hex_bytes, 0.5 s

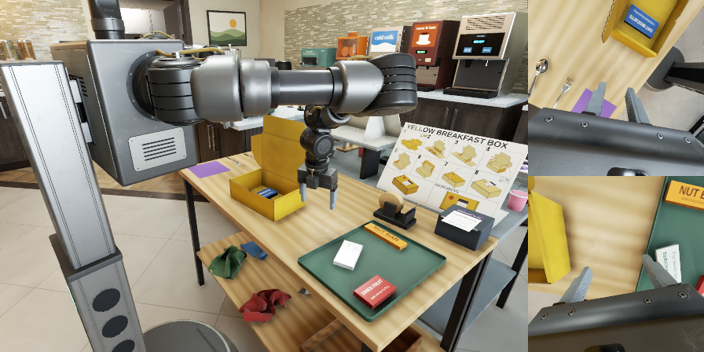R 162 448 801, 10 98 15, 84 0 -55, 86. L -156 306 1232, 17 97 -17, -54 -6 -84, 34. Base. Camera 1349, -1 41 91, 100 2 0

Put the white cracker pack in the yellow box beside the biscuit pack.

548C998638387F86F5373800800800800800800AFE800800800
